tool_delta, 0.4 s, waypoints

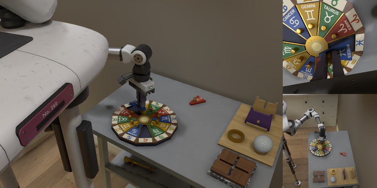R 4 655 886, 0 100 -1, -62 1 78, 11. Base. Camera 1609, 0 57 82, 100 -1 0

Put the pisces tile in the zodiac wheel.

R505522503499500514489
